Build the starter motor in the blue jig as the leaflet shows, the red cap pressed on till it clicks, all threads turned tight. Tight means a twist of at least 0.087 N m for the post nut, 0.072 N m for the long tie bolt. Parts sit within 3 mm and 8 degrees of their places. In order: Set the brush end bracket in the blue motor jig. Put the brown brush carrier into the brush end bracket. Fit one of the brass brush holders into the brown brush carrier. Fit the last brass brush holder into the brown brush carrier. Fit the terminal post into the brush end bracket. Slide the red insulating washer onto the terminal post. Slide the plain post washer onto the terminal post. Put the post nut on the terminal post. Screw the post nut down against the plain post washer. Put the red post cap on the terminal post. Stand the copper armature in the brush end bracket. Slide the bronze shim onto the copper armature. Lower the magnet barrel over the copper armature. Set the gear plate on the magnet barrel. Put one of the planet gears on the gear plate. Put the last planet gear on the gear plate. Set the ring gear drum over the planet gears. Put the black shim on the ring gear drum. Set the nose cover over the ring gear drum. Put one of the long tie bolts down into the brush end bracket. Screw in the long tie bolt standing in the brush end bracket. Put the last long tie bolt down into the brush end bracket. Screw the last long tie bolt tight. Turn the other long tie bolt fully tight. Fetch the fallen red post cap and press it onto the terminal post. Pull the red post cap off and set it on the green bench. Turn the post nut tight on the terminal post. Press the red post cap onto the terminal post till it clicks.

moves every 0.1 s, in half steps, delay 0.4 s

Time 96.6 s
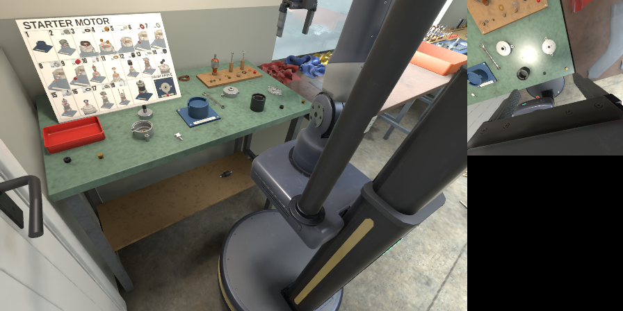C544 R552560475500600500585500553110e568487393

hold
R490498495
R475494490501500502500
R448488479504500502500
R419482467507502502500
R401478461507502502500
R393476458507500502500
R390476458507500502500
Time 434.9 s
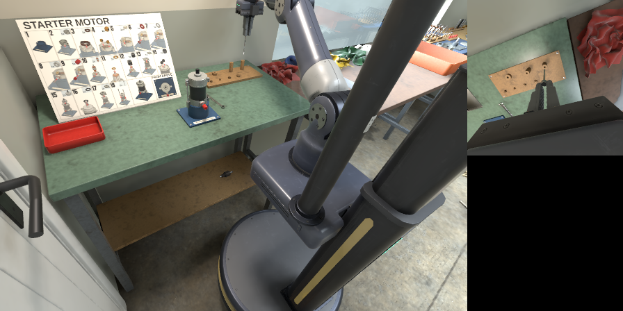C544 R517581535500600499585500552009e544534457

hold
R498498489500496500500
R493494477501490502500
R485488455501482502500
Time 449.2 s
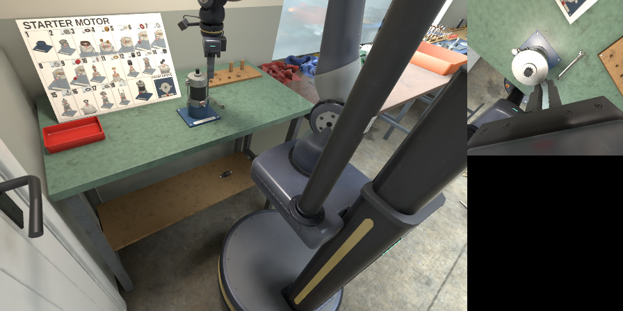C544 R484588440500600500476500597014e546491397

R503498497502544499500
R506500495500594500500
R505500493501614502500
R505500493500610500500
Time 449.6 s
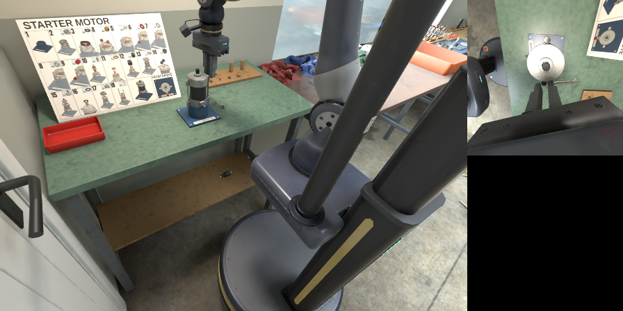C544 R484588441500600499418500557014e546491398

R503500495500568500500
R502500499500516500505
R501500502500454500500
R500500506500406500500
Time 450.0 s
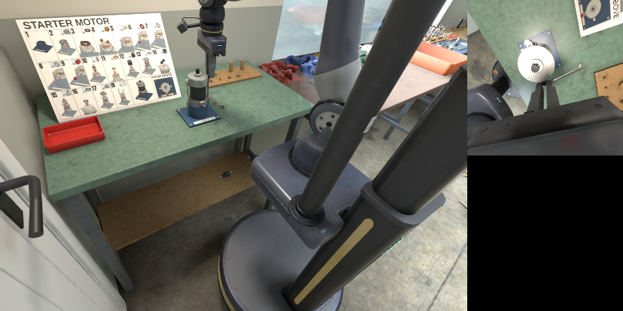C544 R484588440500600500462500592009e546491397

R498498507500386500500
R498498507500390500500
R498500504500432500500
R500500500500484500492
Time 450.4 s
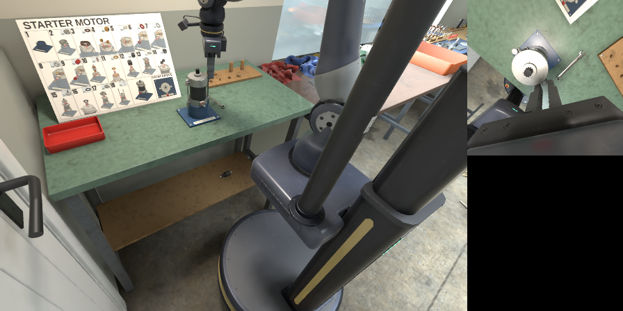C544 R484588440500600500475500597014e546491397

R505498496500546500500
R506498495500594500500
R506498492500614500500
R505498493500608500500
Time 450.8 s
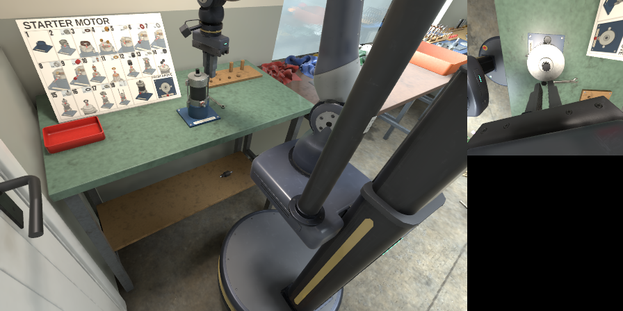C544 R483588441500600500418500557014e546491398

R505498496500568500500
R502498499500526500504
R503498500
hold
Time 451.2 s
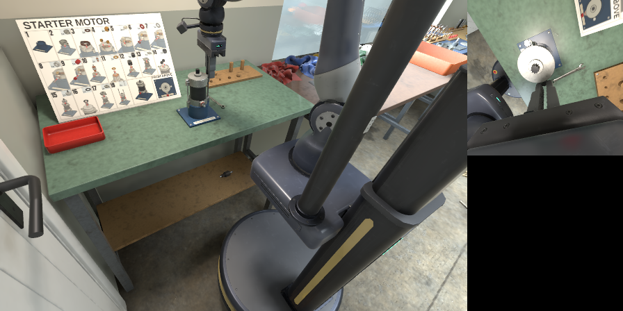C544 R484589440500600500461500592009e546491397

hold
hold
hold
hold
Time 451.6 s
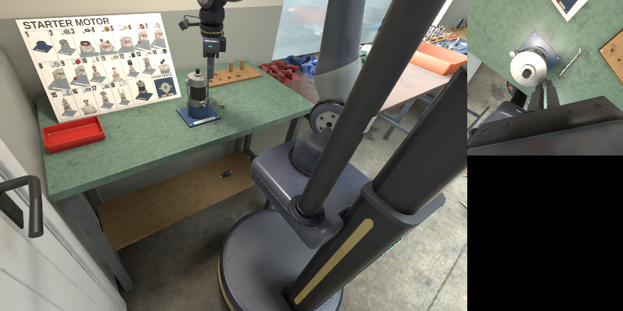C544 R484589440500600500492500600009e546491397

hold
hold
hold
R501498504500450500510
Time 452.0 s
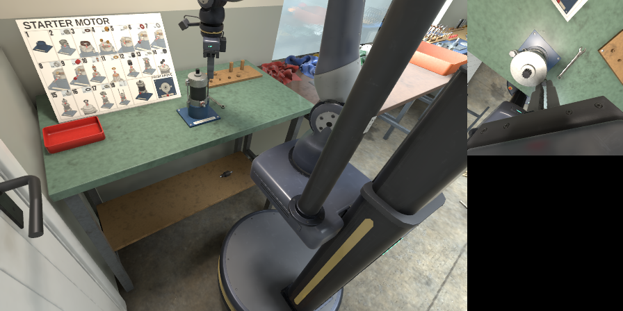C544 R484589440500600500491500600009e546491397

R499498508500400500505
R497498508498384501500
R497500505498392501500
R498500504501432502500
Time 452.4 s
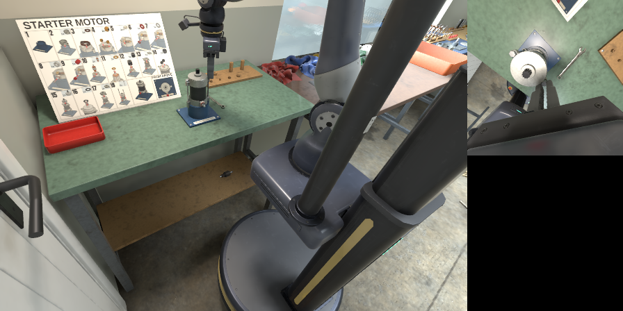C544 R484589440500600500491500600009e546491397

R501500502501482502492
R505498496500544500500
R505498493500594500500
R505498493500614500500
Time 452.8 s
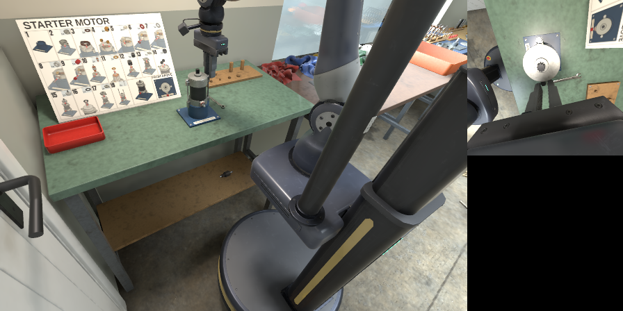C544 R483588441500600499424501565014e545491398

R503498492500610500500
R503498495500570500500
R502498499500516500505
R500498503500456500500
